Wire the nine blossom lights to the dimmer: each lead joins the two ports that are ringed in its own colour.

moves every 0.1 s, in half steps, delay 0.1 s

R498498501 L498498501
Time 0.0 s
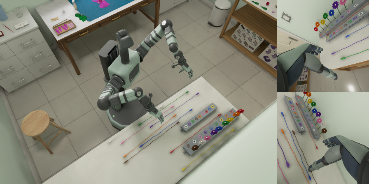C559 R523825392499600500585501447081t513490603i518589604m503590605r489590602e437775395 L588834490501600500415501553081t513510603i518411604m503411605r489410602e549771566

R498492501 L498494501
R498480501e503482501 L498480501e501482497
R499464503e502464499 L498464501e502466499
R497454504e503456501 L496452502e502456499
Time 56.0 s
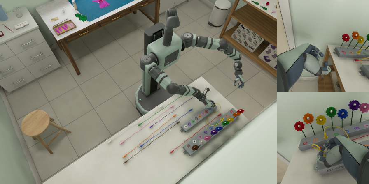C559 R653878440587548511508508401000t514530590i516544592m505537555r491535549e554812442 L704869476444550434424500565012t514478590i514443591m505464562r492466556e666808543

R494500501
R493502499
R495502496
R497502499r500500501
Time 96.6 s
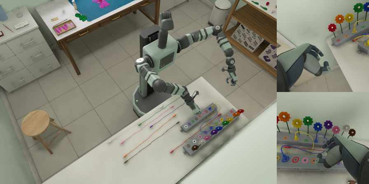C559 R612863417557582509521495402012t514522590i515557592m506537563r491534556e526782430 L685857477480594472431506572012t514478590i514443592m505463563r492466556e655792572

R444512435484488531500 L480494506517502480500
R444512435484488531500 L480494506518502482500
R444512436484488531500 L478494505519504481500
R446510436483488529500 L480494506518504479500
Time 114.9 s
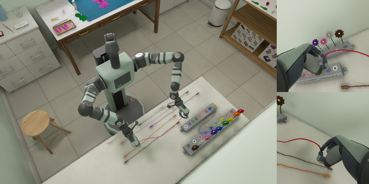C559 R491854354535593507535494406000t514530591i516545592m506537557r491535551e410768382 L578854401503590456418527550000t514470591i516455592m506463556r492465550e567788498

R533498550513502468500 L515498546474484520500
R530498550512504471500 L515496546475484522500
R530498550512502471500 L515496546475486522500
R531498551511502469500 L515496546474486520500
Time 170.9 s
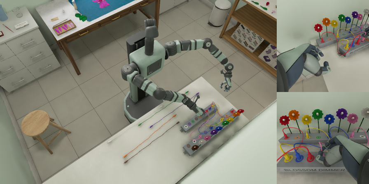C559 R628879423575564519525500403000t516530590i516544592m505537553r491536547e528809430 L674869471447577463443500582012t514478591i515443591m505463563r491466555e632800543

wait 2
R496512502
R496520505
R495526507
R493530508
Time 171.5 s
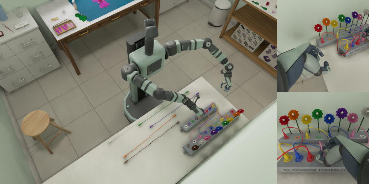C559 R628880423575563519525499403000t516531590i516544591m505537553r491536547e528810430 L673869471447577463443500582012t514478591i515443591m505463563r491466555e632800543

R492536511
R494534510
R491534509
R489532510
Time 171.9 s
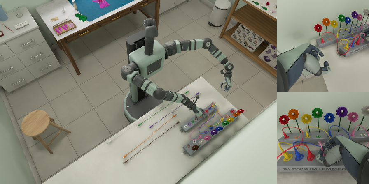C559 R628881424576562518524499403000t516531589i516544590m505537553r491536547e529812431 L673869471447577463443500582012t514478591i515443591m505463563r491466555e632800543

R490522507
R493512504
R494506501
R494502501
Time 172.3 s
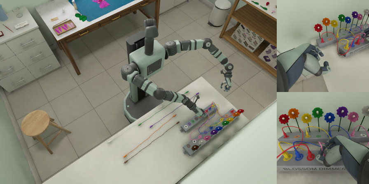C559 R628881424575564519525500403000t516531590i516544591m505537553r491536547e529811431 L674869471447577463443500582012t514478591i515443591m505463563r491466555e632800542

hold
hold
hold
Le501508506
hold
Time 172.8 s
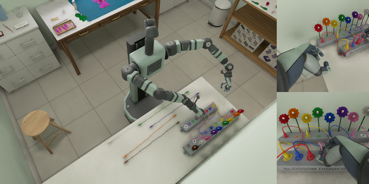C559 R628881424575564519525500403000t516531590i516544592m505537553r491536547e529810430 L674869471447577463443500582012t514478591i515443591m505463563r491466555e632800543

Le501512511
Le498514514
Le501516511
hold
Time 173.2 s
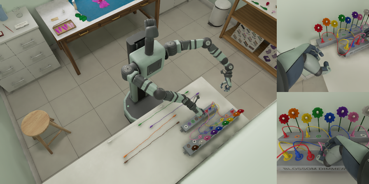C559 R628881424575564519525500403000t516531590i516544592m505537553r491536547e529810430 L674869471447576463443500582012t514478591i515443591m505463563r491466555e631802546

L496496497e502512504
R496502500t499502499i500499498m500500502r500499502 L491496491503500496500e500506500
R494500501t499495500i499508500m500499506r500497506 L485496488505500493500e499496498
R490496498t499491502i499512500r500499506 L479492482508500489500
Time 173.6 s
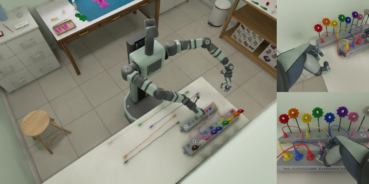C559 R628881424574564519525500403000t516531590i516545592m505537553r491536548e529810430 L673869470448577464443500582012t514478591i515443591m505463563r491466555e631803548

R485488497t499491502i499512500m500500507r500499505 L476490479510498488500
R475476495t499495500i499506500r500500503 L471490474511498486500
R465464493e476472467 L467490472511500483500
R458446497 L466490468511500483500
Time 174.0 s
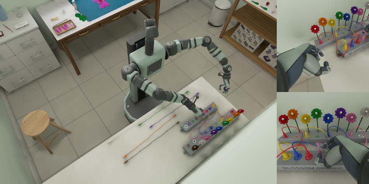C559 R625879423574564519525500403012t515522591i515557591m505536561r492534554e526807428 L669868466455584469442500582012t514478591i515443591m505463563r491466555e631799549

R454432503 L466490468514500484500
R454430508499500503500 L466490468514500484500
R454438502496498509500 L466490468511500483500
R445462481492496515500 L466492470511500483500
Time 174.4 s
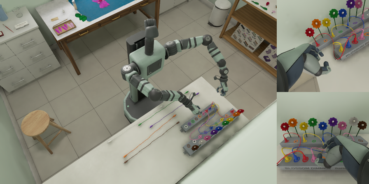C559 R616865423574565519525500403012t514522590i514557591m505537562r491534555e519796420 L662867459467592478442499582012t514478591i515443591m505463563r491466555e630794546

R436486459490496521500 L466492470513500482500
R427502441488494524500 L466490468513498482500
R425508433487494527500 L466490468511498483500
R424512431487494527500 L466492468511500483500
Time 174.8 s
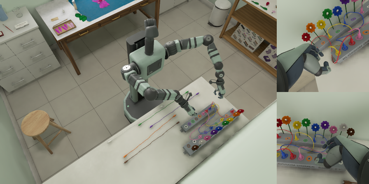C559 R602861415563576516529496404013t514522590i514557591m505537562r491534555e509786416 L655865452480597486441499581012t514478591i515443591m505463563r491466555e630788540

R425512433487494527500 L467492467513500482500
R425512433488494529500 L468492469514500484500
R425510433488494529500e462488488 L466492470512500485500
R425510433487494527500 L466492468511498483500
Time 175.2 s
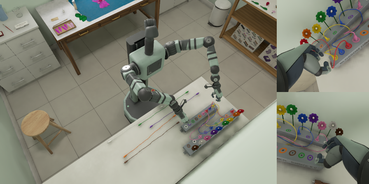C559 R585865399545589510534494406013t514522590i514557591m505537562r491534555e500781413 L649864445493600496441499581012t514478591i515443591m505463563r491466555e628782529

R425512433487496527500 L466492468513498482500
R427512432487496527500 L466490468513500482500
R425514433485494528500 L466492470513500482500
R425512433485494528500 L466494470514500484500
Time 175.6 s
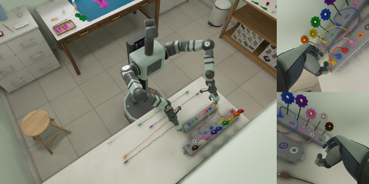C559 R568868384525597503540492409013t514522590i514557591m505537562r491534555e493778411 L642862438506600505440499580012t514478591i515443591m505463563r491466555e623777515

R426512435487494527500 L468494469512500485500
R427512434487494527500 L467494467511500483500
R427512432487494527500e487510493 L467496467513498482500
R426514435487496527500e489514492 L468500469513498482500
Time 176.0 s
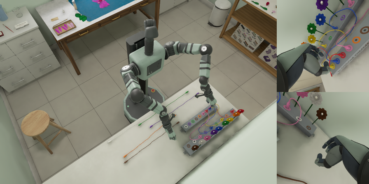C559 R551871368504600493546492412013t514522590i514557591m505537562r491534555e489777410 L636861431519597515440499580012t514478591i515443591m505463563r491466555e615774500

R426516435485496528500 L469506471511500483500
R426514435485494528500 L469510471511500483500
R428512436487494527500 L469516471513500482500
R427514437487494527500 L468522469513500482500
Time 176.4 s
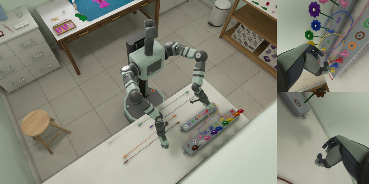C559 R534875353483597482551493415013t514522590i514557591m505537562r491534555e486779409 L629863424531592524439500579012t514478591i515443591m505463563r491466555e603776486

R426514435485494528500 L469524471512500485500
R426514435485494528500 L469524471512500485500
R429514438487494527500 L470524473511500483500
R429514438487494527500 L473522478510500484500
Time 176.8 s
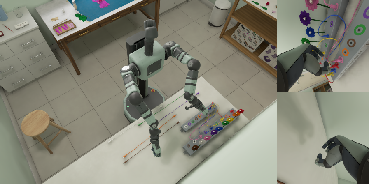C559 R517878337465589472557496418013t514522590i514557591m505537562r491534555e486784407 L623868417542584533439499579012t514478591i515443591m505463563r491466555e590785473

R434512442486496525500 L479516482509500486500
R447508455488496520500 L484512486507500492500
R465504471493496513500 L488510490503500494500
R483500489497498506500
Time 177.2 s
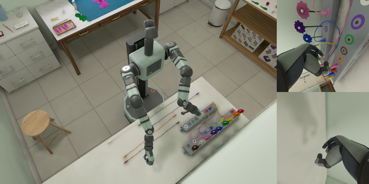C559 R503881324451578462560499420013t514522590i514557591m505537562r491534555e487791405 L618872412550577539439500579012t514478591i515443591m505463563r491466555e579794466

hold
hold
hold
L499498503
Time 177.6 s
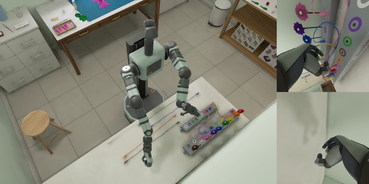C559 R500881322449576461561500421013t514522590i514557591m505537562r491534555e487793405 L617872412551576539439500579012t514478591i515443591m505463563r491466555e577796465

hold
R502498504 L500498504
R503498505 L503500505
L503500505
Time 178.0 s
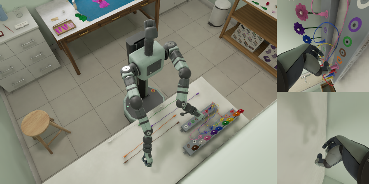C559 R500882322449576461561500421013t514522590i514557591m505537562r491534555e487793405 L617872412551576539439500579012t514478591i515443591m505463563r491466555e577796465

hold
hold
B499499500
B492494500
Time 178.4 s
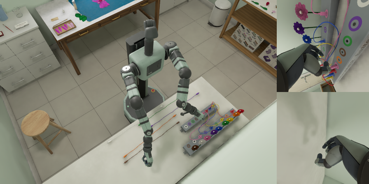C559 R501882322449576461561500421013t514522590i514557591m505537562r491534555e487793405 L617872412551576539439500579012t514478591i515443591m505463563r491466555e577796465

B482485500
B471475501
B462468501
B457464501
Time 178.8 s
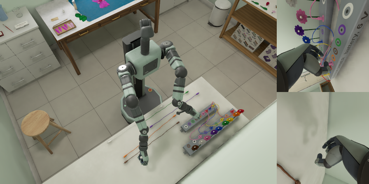C559 R490882325449576461561500421013t514522590i514557591m505537562r491534555e478792407 L606873416551576539439500579012t514478591i515443591m505463563r491466555e568795468

B456463501
B457464501
B462468501
B469475501
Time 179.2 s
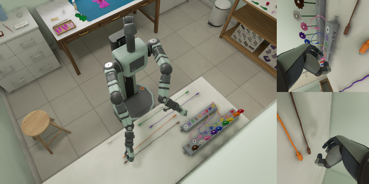C559 R465882332449577460561500421013t514522590i514557591m505537562r491534555e454793414 L581872423551576540439500579012t514478591i515443591m505463563r491466555e544796475

B479483500
B490491500
hold
hold
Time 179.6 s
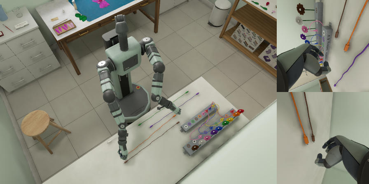C559 R455881335449577460561500421013t514522590i514557591m505537562r491534555e442793418 L571872426551576540438501579012t514478591i515443591m505463563r491466555e532796478

hold
hold
L494492505500500500500
hold
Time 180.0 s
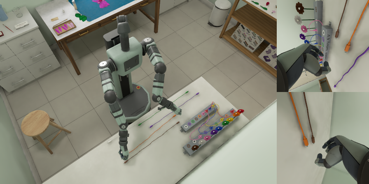C559 R456882335449576460561500421013t514522590i514557591m505537562r491534555e443793417 L572872425551576540438500579012t514478591i515443591m505463563r491466555e532796478

hold
hold
hold
R511512512 L489522497
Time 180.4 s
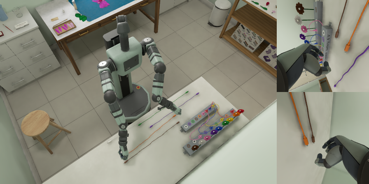C559 R456882334449576460561500421013t514522590i514557591m505537562r491534555e442793417 L572872425551576540438500579012t514478591i515443591m505463563r491466555e532796478

R523526522 L478544489501498497500
R525532523 L479550486
R524528519 L478546484
R522526520 L476542481497502499500e469592500
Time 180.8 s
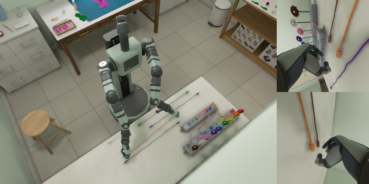C559 R461888338449577461561500421013t514522590i514557591m505537562r491534555e445796418 L569881422551575541437500578012t514478591i515443591m505463563r491466555e526805476

R518522518 L477536482e476594510
R511518512498500501500 L494532501e478568509
R506514508 L501528511504496498500e481542507
R503512505 L499516507e488522504
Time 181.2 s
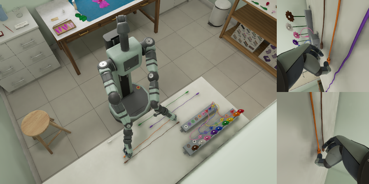C559 R464893341449576460561500421013t514522590i514557591m505537562r491534555e449800418 L565890419552576541438500578012t514478591i515443591m505463563r491466555e520822477

R502512504 Le496508502
R501506502 L500496504499500498500
R499500503 Le500502500
hold
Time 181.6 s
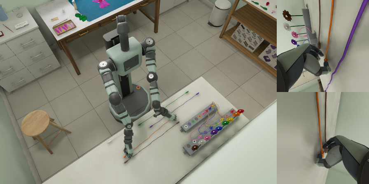C559 R464895341449576460561500421013t514522590i514557591m505537562r491534555e450803418 L565892419552574542437500577012t514478591i515443591m505463563r491466555e518825478

hold
hold
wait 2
L500496509
hold
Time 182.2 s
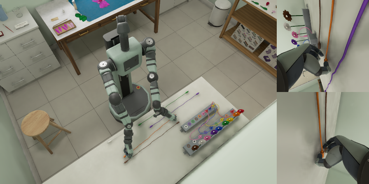C559 R464895341449576460561500421012t514522590i514557591m505537562r491534555e450803418 L565892419552575542437500577012t514478591i515443591m505463563r491466555e519825478

hold
hold
L501502506
L501508506
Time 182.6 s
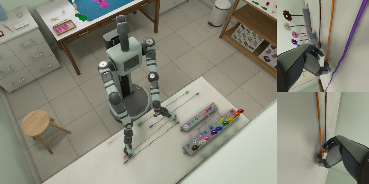C559 R464895341449576460561500421012t514522590i514557591m505537562r491534555e450803418 L565891420552575542437500577012t514478591i515443591m505463563r491466555e520825478

L498508505e504506503
L498504505e506504503
Le503502501
hold
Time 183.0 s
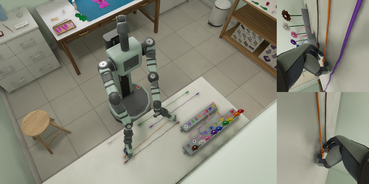C559 R464895341449576460561500421012t514522590i514557591m505537562r491534555e450803418 L565893420552574542437500577012t514478590i515443591m505463563r491466555e520826478

Li499500500
hold
Rt500501500i500499500 L501500506t501499500i500501500
Rt501505500i501495500 Lt501495500i501505500
hold
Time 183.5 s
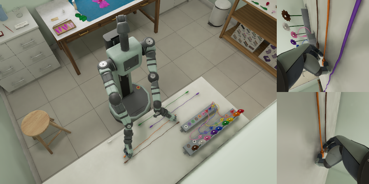C559 R464895341449576460561500421012t514522590i514557591m505537562r491534555e450803418 L565893420552575542437500577011t514477590i514444591m505463563r491466555e521826478

Ri500495500 Li500505500
Ri500495500 Li500505500
Rt500501500i501495500
Rt500502500i501495500 Lt500499500i500505500
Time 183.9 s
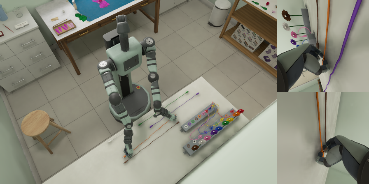C559 R464895341449576460561500421004t515527590i515550592m505537562r491534555e450803418 L565893420552575542437500577004t514473590i515449591m505463563r491466555e521826478

Rt500502500i501495500 Lt500498500
Rt500503500i500495500 Lt500498500i500504500
Rt500504500i500495500 Lt500496500i500504500
Rt500501500i500499500 Lt500496500i500504500
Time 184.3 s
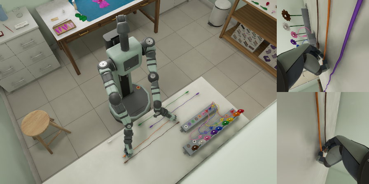C559 R464895341449576460561500421000t515529591i516545592m505537562r491534555e450803418 L565893419552575542437500577000t514471590i516453591m505463563r491466555e521825478

Rt500502499i500497499 Lt500501500i500501500
Rt500505497i501494497m500500498r500500498 Lt501498499i501503499m500500499
Rt500507497i501493496m500500497 Lt501495497i501505497m500500497r500500498
Rt501507497r500500498 Lt501493497i501507497
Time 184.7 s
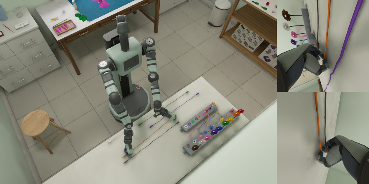C559 R464895341449576460561500421000t514529591i516544592m505537561r491534554e450803418 L565893419552575542437500577000t515470590i516454591m505463562r491466555e521825478

Rm500500497r500500498 Lm500500497r500500498
Rr500500498 Lm500500497r500500498
Rm500500497r500500498 Lr500500498
Lm500500497r500500498
Rm500500498r500500498
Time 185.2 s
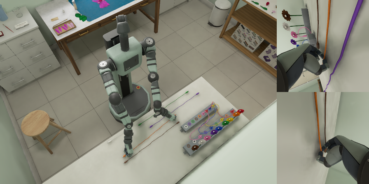C559 R464895341449576460561500421000t515529591i516544592m505537557r492534551e450803418 L565893419552575542437500577000t515470590i516454592m505463557r491466552e520825478

R499498503m500500498r500500498 L498500505m500500498r500500498
R502490504 L497492506499500503500m500500498r500499498
R503478505501502497500m500500498r500501498 L496482505497500504500
R508452507504502491500t500505497i501495497m500501498 L496458500491498505500m500499498r500499498e539470498
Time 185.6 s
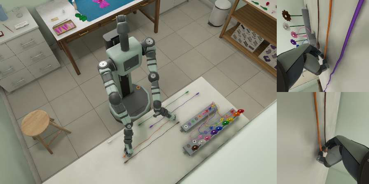C559 R464894341449576460561500421000t515529591i516544592m505537554r492534549e450802418 L564892419551575542437500577000t515470591i516455592m505463554r491466549e521825478

R512430514508502485500t500504498i501496498m500501500r500501499 L493436499484494508500t501495498i501504498e555456501
R518418522510504479500m500500501r500500501 L496424505479492511500t501496498m500500501
R525420530511504474500m500500502 L499424507473492514500t500496498r500500501e563440512
R530436541513504473500 L510440520473490514500m500500502e559426514
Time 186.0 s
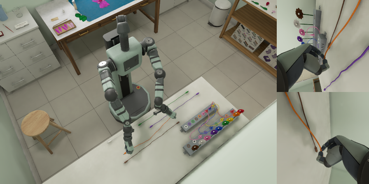C559 R468879344459585467559497419000t514529591i516544592m505537554r492535548e444788419 L563879418544584533433506574000t515470591i516455592m505463554r491465548e533816479

R535454550514506475500 L523458535475488513500e563428526
R541462558512506476500 L532466544476490515500m500500501r500500501e575436540
R549464565513504473500 L537466549473490517500e578442550
R552462570514504470500 L538464552471488517500e574444561
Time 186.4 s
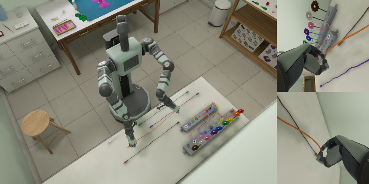C559 R477870356476594477555494417000t514530591i516544592m505538555r492535549e437777421 L568870425533593518427513567000t514470591i516455592m505463555r491465549e549800485

R550464571515506472500 L537466553471488517500e568450566
R549466569515506472500 L537466550472490515500e559450571
R549466569516506469500 L537466550472490515500e549448574
R549466569516504469500 L537466550471490517500e549460581
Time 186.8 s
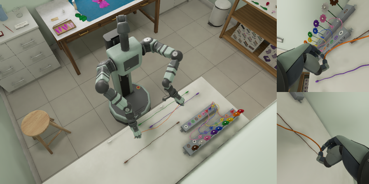C559 R489862371497599488550491414000t514530591i516544592m505538555r492535549e432770424 L577862435520598498420518557000t514470591i516455592m505463556r491465549e564788500

R550468571514504470500 L537468550471490517500
R549472569514506470500 L537472550470488516500
R547476564515506472500 L538478548470488516500
R543484561515504472500 L534486543472490515500
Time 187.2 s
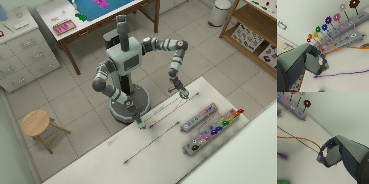C559 R501856387519598499544490411000t514530591i516544592m505538555r492535549e427767425 L585856445509597477413519546000t514470591i516455592m505463556r491465549e576782520

R541492558514504470500 L530492541472490515500
R538496555516504469500 L530494541470490516500
R538498555516506469500 L530494541470490516500
R538496557514506470500e502524486 L530496541470490516500
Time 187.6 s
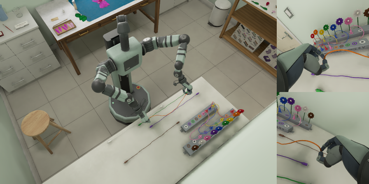C559 R511854399541591509538492408000t514530591i516544592m505538555r492535549e426768424 L592854453500590456408517535000t514470591i516455592m505463556r491465549e583786541

R538498557514504470500 L530496541470490516500
R538498555514504470500 L527496540470488516500
R538498555514506470500 L527496540470488516500
R538496557514506470500 L529498539470490516500
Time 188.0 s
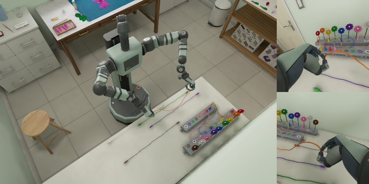C559 R520853412560578516533494406000t514530591i516544592m505538555r492535549e427773421 L599853462495577437403512523000t514470591i516455592m505463556r491465549e584796562

R538498557514504470500 L529498539470490516500
R538498555514504470500 L527496538472490515500
R537498553515504472500 L526496536472490515500
R533498546512504476500 L523496531475490513500
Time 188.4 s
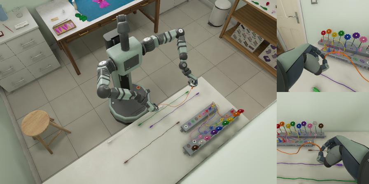C559 R530852425577561521528498404000t514530591i516544592m505538555r492535549e433780419 L606852470492560421401504514000t514470591i516455592m505463556r491465549e580804578

R523498535508504480500 L517498525480492510500
R513498520505502488500 L508498516488496504500
hold
R498500501501500497500 L497496499498500501500
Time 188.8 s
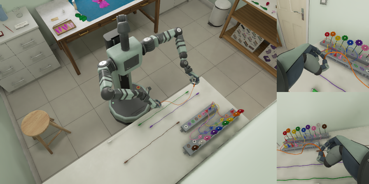C559 R535851431584550522525500403000t514530590i516544592m505538555r492535549e438785418 L609852474492550414400500509000t514470591i516455592m505463556r491465549e577808585

R496500502 L497498499
hold
hold
hold
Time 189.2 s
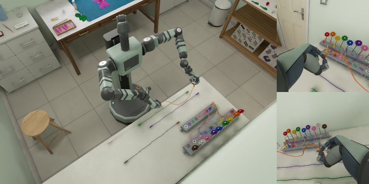C559 R535851431584549522525500403000t514530590i516544592m505538555r492535549e438786418 L609852474492549413400499509000t514470591i516455592m505463556r491465549e577808585

R497498499
R496498497 L494498497
hold
hold
hold
